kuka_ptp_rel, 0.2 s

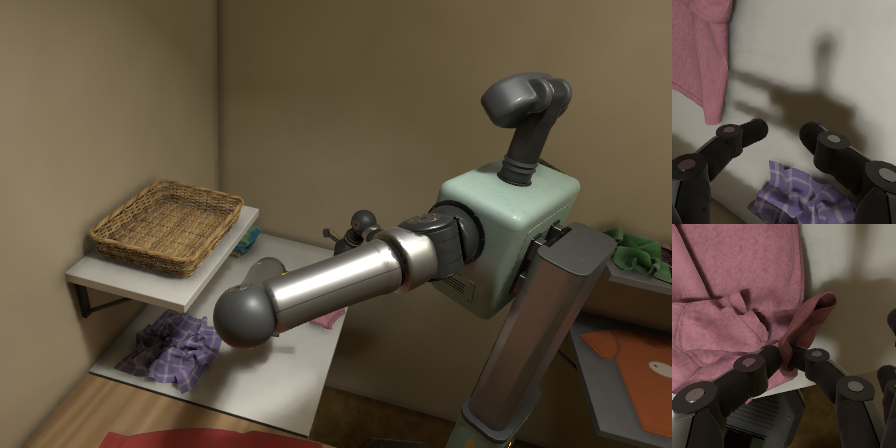R joints 10 1 -39 102 41 -92 66, 513 -21 908, 29 11 -95, 39 -92 1, 0, tips 0 -10 144, 23 78 145, 0 5 148, -23 78 145. L joints 62 77 -96 124 -37 -21 77, 431 274 929, 33 -28 -90, -64 63 -44, 22, tips 0 21 145, 23 -103 129, 0 -19 147, -23 -103 129. Torso joints 865. Base. Camera -250 872 1833, 56 -64 -53, -69 -71 13

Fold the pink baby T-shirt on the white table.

R: PTP_REL {A1 4.25, A2 4.51, A3 -8.90, A4 -0.30, A5 2.22, A6 -0.42, A7 6.79}
R: GRIP(0.5)
L: PTP_REL {A1 -0.02, A2 0.06, A3 -0.01, A4 0.00, A5 0.05, A6 0.05, A7 -0.06}
L: GRIP(22.5)
